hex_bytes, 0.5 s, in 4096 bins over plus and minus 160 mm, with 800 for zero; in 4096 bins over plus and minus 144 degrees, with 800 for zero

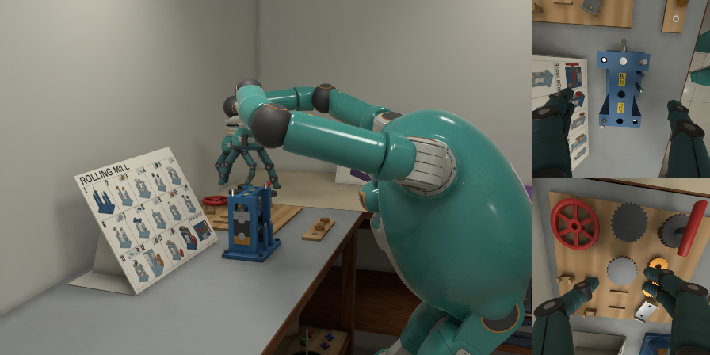R -100 452 2016, 1 100 0, 99 -1 -15, 62, tips 0 -40 145, 12 39 146, -12 39 146. L -47 373 1640, -1 100 4, 95 2 -32, 126, tips 0 75 146, 12 -73 147, -12 -75 147. Base. Camera 1369, 0 22 98, 100 1 0

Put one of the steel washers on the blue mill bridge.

8008008008008008008198008008008008008008008008009ED92671A81D7FE728000800800800800800800800800800800800800
